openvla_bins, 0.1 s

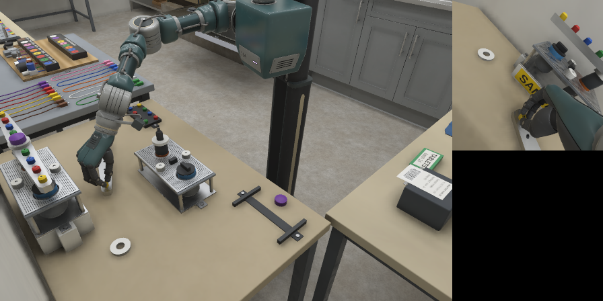R -336 82 920, 1 79 61, -57 50 -65, 3, tips 15 37 124, 23 55 125, 6 54 125, -10 42 59, -21 40 54. Base. Camera 1458, -1 -80 -60

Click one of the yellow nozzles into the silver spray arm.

128 128 128 128 128 128 0 128 128 128 128 128 128 128 128 128 128 128 128 128 128 128 128 128 128
